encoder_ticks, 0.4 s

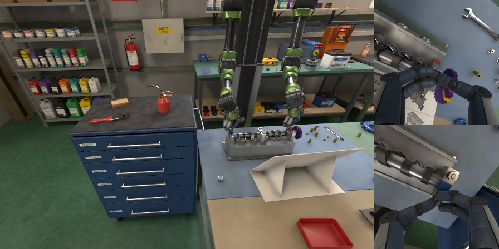R joints 13 12 71 29 -110 48, 483 -265 155, 1 -1 -100, 52 -85 1, 1, tips 0 -10 127, 12 7 130, -12 9 130. L joints -22 14 67 -28 -110 -46, 484 109 156, 1 -1 -100, -42 91 -1, 1, tips 0 8 128, 12 -12 130, -12 -8 130. Torso joints 841. Base. Camera 1364 -582 802, -83 4 -56, 6 100 -2
2199,2181,2851,2375,800,2598,1,0,-10,127,12,7,130,-12,9,130,1796,2213,2809,1731,800,1525,1,0,8,128,12,-12,130,-12,-8,130,841,0,0,2048

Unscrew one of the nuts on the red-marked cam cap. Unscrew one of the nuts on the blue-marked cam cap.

2193,2195,2831,2339,763,2519,0,0,-4,123,12,1,126,-12,3,126,1804,2235,2775,1775,768,1607,0,0,5,127,12,-9,129,-12,-6,129,840,0,0,2048
